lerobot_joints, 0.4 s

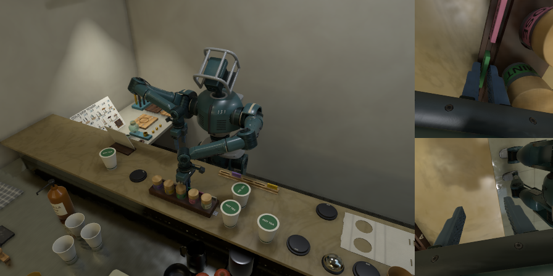R joints 132 40 -113 136 -63 73 -4, 280 -126 111, 0 0 -100, -100 0 0, 60. L joints 106 15 -111 80 -71 78 -30, 506 48 46, -1 0 -100, 100 0 -1, 13. Torso joints 503. Base. Camera 1341 615 1063, -72 -38 -58, -46 89 -2
{"right_j1.pos": 132.2, "right_j2.pos": 39.5, "right_j3.pos": -113.0, "right_j4.pos": 136.1, "right_j5.pos": -62.8, "right_j6.pos": 72.7, "right_j7.pos": -4.4, "right_grip.pos": 55, "left_j1.pos": 105.8, "left_j2.pos": 15.3, "left_j3.pos": -110.5, "left_j4.pos": 79.9, "left_j5.pos": -71.4, "left_j6.pos": 77.7, "left_j7.pos": -30.2, "left_grip.pos": 12, "t1.pos": 503.2, "forward.pos": 0.0, "left.pos": 0.0, "turn_left.pos": 0.0}

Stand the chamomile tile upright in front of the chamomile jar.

{"right_j1.pos": 132.2, "right_j2.pos": 39.5, "right_j3.pos": -113.0, "right_j4.pos": 136.1, "right_j5.pos": -62.8, "right_j6.pos": 72.7, "right_j7.pos": -4.4, "right_grip.pos": 55, "left_j1.pos": 106.9, "left_j2.pos": 15.4, "left_j3.pos": -109.8, "left_j4.pos": 79.8, "left_j5.pos": -70.6, "left_j6.pos": 79.0, "left_j7.pos": -30.5, "left_grip.pos": 12, "t1.pos": 503.3, "forward.pos": 0.2, "left.pos": 0.1, "turn_left.pos": 0.0}
